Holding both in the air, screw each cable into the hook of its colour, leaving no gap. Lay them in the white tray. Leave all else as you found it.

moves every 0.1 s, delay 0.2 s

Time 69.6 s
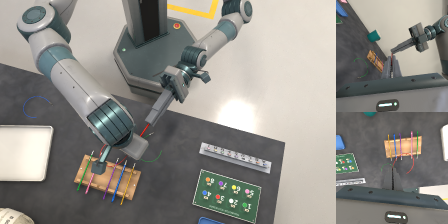C571 R474690289500600500415500552002e425637357 L488689310447500415464409522004e571711435

L501499501460500435500e508489495
L501498501460500435500e510486494
L501499501462500438500
L501499501472499454500
L500499501484499473500
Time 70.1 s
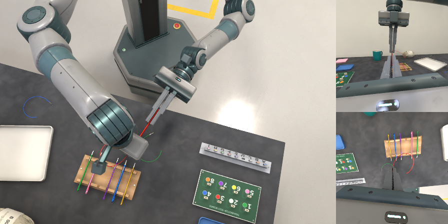C571 R474690289500600500415500552002e425637357 L488689310447500415416491553004e573709434

hold
hold
hold
L501499501500500500500
hold
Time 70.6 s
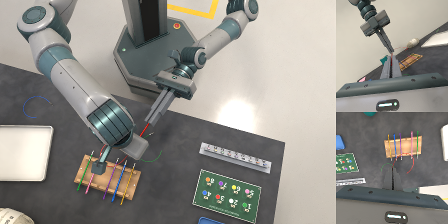C571 R474690289500600500415500552002e425637357 L488689310447500415421537549004e575707433

hold
hold
L500499502512500520510
L500499502524500539509e478521507
L500498502534500555500
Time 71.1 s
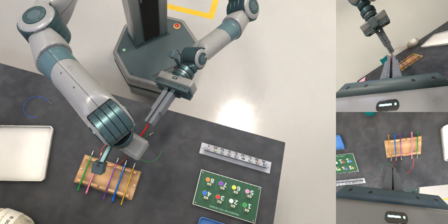C571 R475690289500600500415500552002e425637357 L488689310447500415421537549006e575706433

L500498502538500561500
L500498502540500564500
L501499502540499565500
L501499502540499565500
L501499502540500565500e458518509
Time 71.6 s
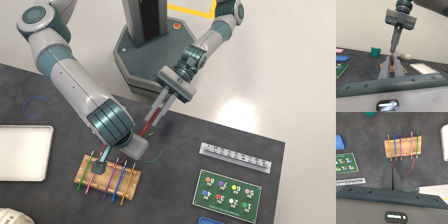C571 R474690289500600500415500552002e425637357 L488689310447500415426452546013e564716437

L501499501539500565500e476509504
L501499501539500565500e490503501
L501499501540500564500e496500499
L500498502540500565500e499499499
L500498502540500565500e500498499
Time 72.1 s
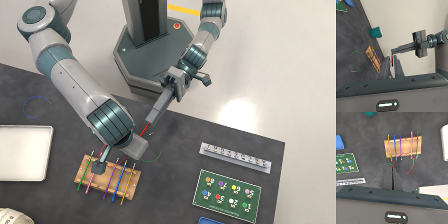C571 R475690289500600500415500552002e425637357 L488689310447500415498400501013e550724441

L500498502540500565500e501498499
L500499502540500565500e501498498
L501499501540500565500e501498498
L501499501540500565500e501498498
L501498502540500565500e501498498
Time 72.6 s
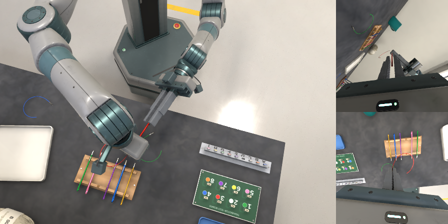C571 R474690289500600500415500552002e425637357 L488689310447500415572447455013e549724441

L500498502540500565500e500498498
L500498502540500565500e500498498
L500499502540500565500e500498498
L501499502541500565500e500498498
L501499502541500565500e500498498
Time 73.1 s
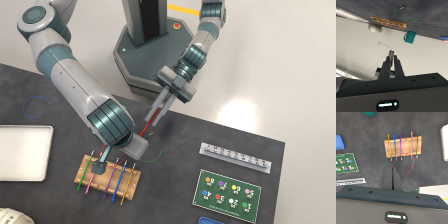C571 R474690289500600500415500552002e425637357 L488689310447500415575547453013e549724441

L501498502540500565500e500498498
L500498501540500565500e501498498
L500498501540500565500e501498498
L500498501540500566500e501498498
L500498502538500562500e501498498
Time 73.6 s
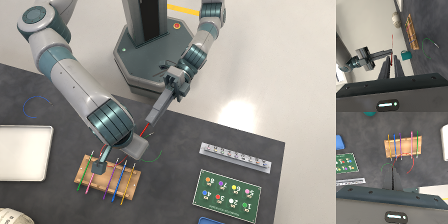C571 R474690289500600500415500552002e425637357 L488689310447500415504600498013e549724441

L500499502528500546500e501499499
L500499502517500526500
hold
L501498502503500504487
hold
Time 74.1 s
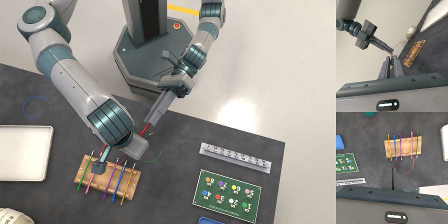C571 R474690289500600500415500552002e425637357 L488689310447500415443575535013e549724441

hold
hold
L500499502497500497500
L500498501487500480500
L500498501475500461500e537483490
L501498502467500446500
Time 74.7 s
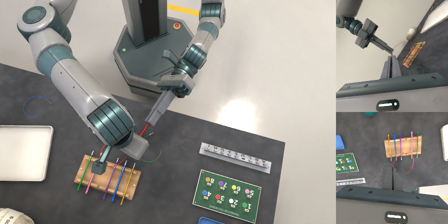C571 R475690289500600500415500552002e425637357 L488689310447500415442573536004e549724441

L501498502462500439500e551470485
L501499502461500436500e541473487
L500499502460500436500e528480490
L500499502460500435500e515488494
L500499502460500435500e507493496
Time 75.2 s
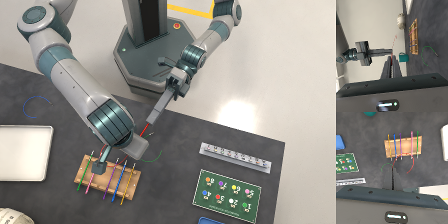C571 R475690289500600500415500552002e425637357 L488689310448500415503600498004e564716437

L500499502460500435500e504495497
L500499502460500435500e503495498
L501499502460500435500e503495497
L501499501460500435500e503495497
L501499501460500435500e504495497
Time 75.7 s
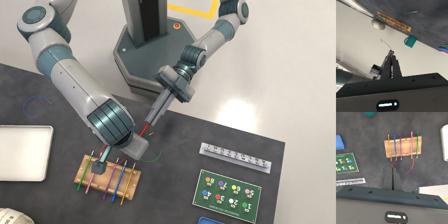C571 R474690289500600500415500552002e425637357 L488689310448500415575547454004e568714436

L501499501460500435500e504495497
L501499501460500435500e503495497
L501499502460500435500e502496498
L501499502460499435500e502496498
L501499502460499435500e502496498
